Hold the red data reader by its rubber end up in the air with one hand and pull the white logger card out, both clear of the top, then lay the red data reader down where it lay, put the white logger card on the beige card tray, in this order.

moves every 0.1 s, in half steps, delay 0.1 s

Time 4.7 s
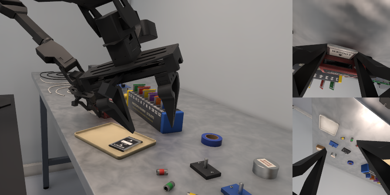C514 R505538348536592514411529535066 L460577478539585536436497577053

L435474431497534494500
L435476433497534494500
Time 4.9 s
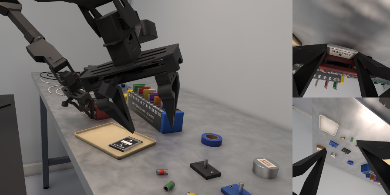C514 R505538348536592514411529535066 L455577474542585532443497582053

L437478433497532494500
L440478437497530494500
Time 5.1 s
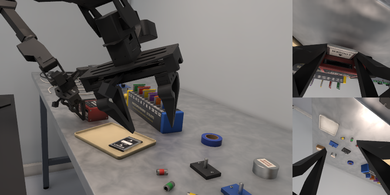C514 R505538348536592514411529535066 L449577469544585529450497587053

L444478442497528494500
L458478453
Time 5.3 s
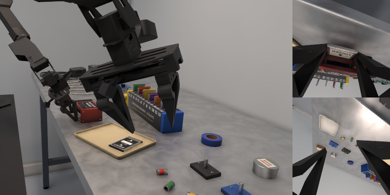C514 R505538348536592514411529535066 L445577466546585526457496590053

L478478466495514495500
hold
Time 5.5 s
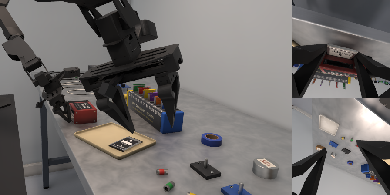C514 R505538348536592514411529535066 L441577463547585524461496592053

L498478484
hold
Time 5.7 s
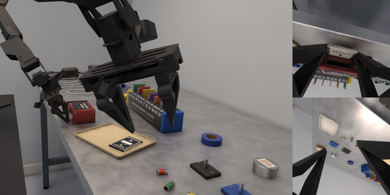C514 R505538348536592514411529535066 L441577463548585523462496593053

L500478486495504495513
hold
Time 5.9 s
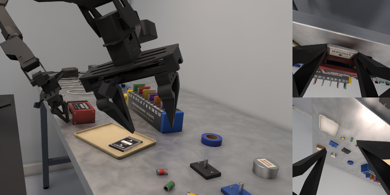C514 R505538348536592514411529535066 L441577463548585523463496593053

hold
L503478490497502494500
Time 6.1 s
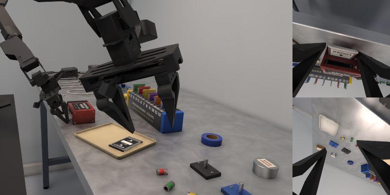C514 R505538348536592514411529535066 L440577462548585522463497593066

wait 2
L501474492
L490448487
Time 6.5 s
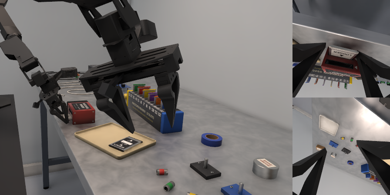C514 R505538348536592514411529535066 L440577462548585522464497593066

L480418484495500495500
L472400483493500495500
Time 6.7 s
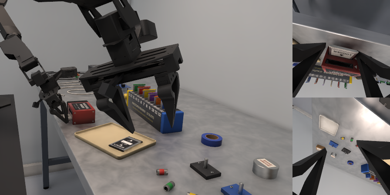C514 R505538348536592514411529535066 L440576461548585522463497593066

L470398488487496496500
L477408497481492496500
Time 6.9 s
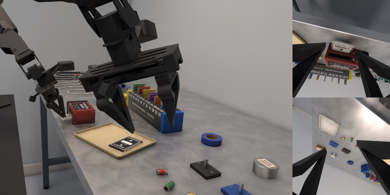C514 R505538348536592514411529535066 L437570461548585522463497593066

R497490510503498496495 L487422506473488497500
R477496541505486489500 L496438517466482498500
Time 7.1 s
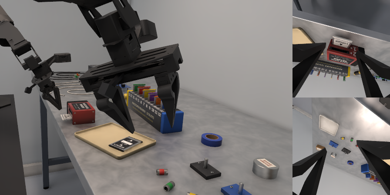C514 R505538348536592514411529535066 L435564460548586520462500592066

R454502580504472481494 L504452532460476499500
R433510609503460477500 L507462541456474499500
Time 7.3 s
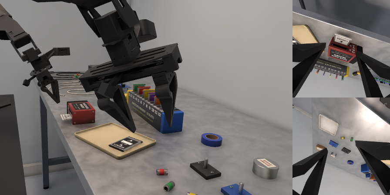C514 R505538349537592515411530534061 L433559461547587515458506591066

R426516620501454476494 L507468543454474500500
R424516618503454473500 L505468542454474500500
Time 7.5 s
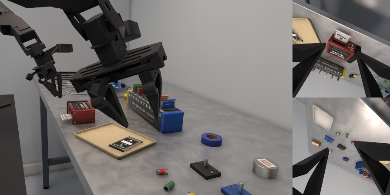C514 R500539357540589519410535526055 L434558464545589509452516586066

R424516618503454473495 L503468542454474500500
R422510619503454473500 L503468540454472500500
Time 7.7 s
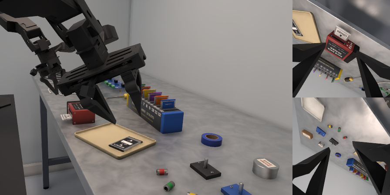C514 R494541366543587524410541515049 L434556467543590501446525580066

R422506621505454473495 L503468540454472500500
R423500624507454473500 L505470540454472500500
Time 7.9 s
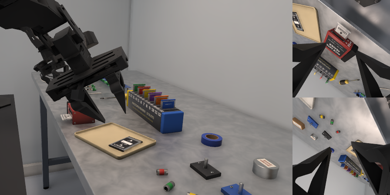C514 R487544374546584529412547503044 L434555471542590493440533573066

R423500624507454473494 L505470540454472500500
R423500626507454473500 L505470540454472500500
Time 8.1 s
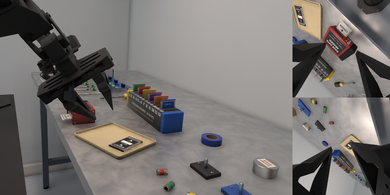C514 R481545383547581535415553493039 L434554474542590486435540564066

R423500626505454475495 L505468542454472500500
R421502627507454475500 L505468542454472500500
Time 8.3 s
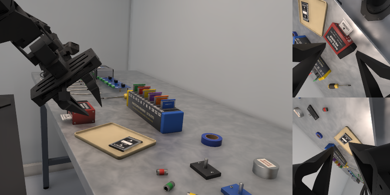C514 R475546392548577541421559482033 L434553477542588478430547554066

R421504625507454475497 L505468542454472500500
R420506619507456475500 L505468542454472500500
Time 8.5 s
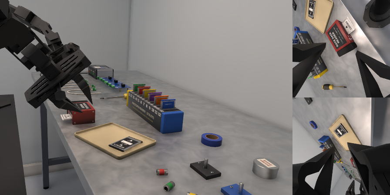C514 R470548401548574547427563473028 L435552480543586470426552543066

R421508613505458477500 L505470542454472500500
R425512606505460479500 L505472542454472500500
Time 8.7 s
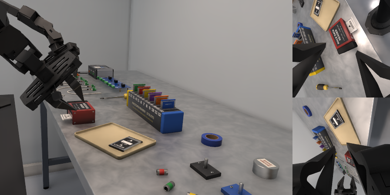C514 R464550410547571553436568465025 L435550484544582463422555531066

R428516602505460479500 L503478542454472502500
R432520599506462481500 L505484542454474502500
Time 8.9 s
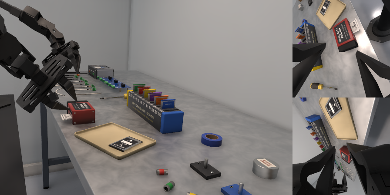C514 R458552418545568558444572459025 L435549487546577457420558518066

R435522597506464481500 L505490542454474504500
R435524597506464481500 L507492543456474503500
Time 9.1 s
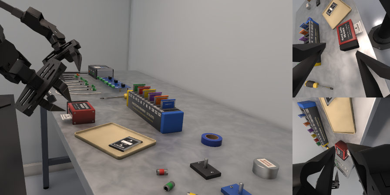C514 R453556425542566562452574453025 L435548490549572451419558505066

R433524597508464481500 L507494543456474503500
R431524595508464481500 L505494544456474501500
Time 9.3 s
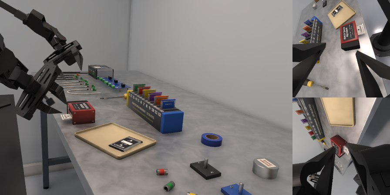C514 R449559432539564566460577449025 L436547494552567446418557492066

R433522591506466483500 L505494540458474501500
R448508569506474487500 L504492530468480500500
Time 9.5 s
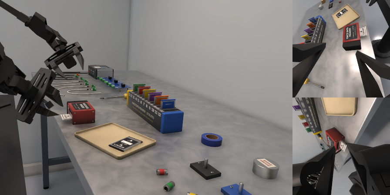C514 R444563439536562570469579446025 L436547497555561442418554480066

hold
R483480524 L503494506492496499500
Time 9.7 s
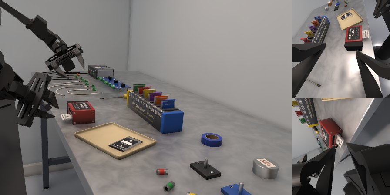C514 R439567444533561572477580444025 L436547500558555440420551469066

hold
hold
